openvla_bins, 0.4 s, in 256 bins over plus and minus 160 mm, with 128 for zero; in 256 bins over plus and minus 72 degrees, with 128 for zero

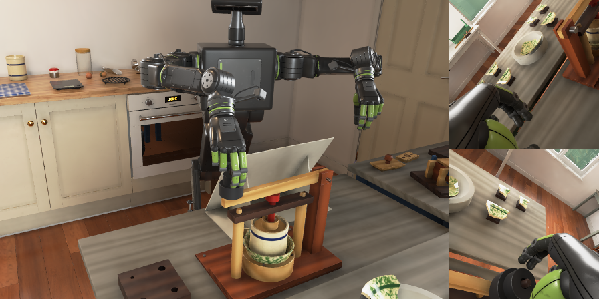R 19 61 917, -2 93 37, 24 37 -90, 57, tips 15 11 124, 24 82 125, 6 83 125, -10 41 63, -22 40 57. L 437 -84 1270, -4 93 37, -5 -38 93, 32, tips 15 -24 124, 24 -70 125, 7 -71 125, -10 -40 66, -21 -39 59. Base. Camera 1483, 3 -93 -37

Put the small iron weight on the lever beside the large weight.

126 120 126 128 128 128 150 128 128 128 128 128 128 128 128 128 128 127 129 129 128 129 128 128 128 128 128 128 86 128 128 128 128 128 128 128 128 128 128 128 128 128 128 128 128 128 128
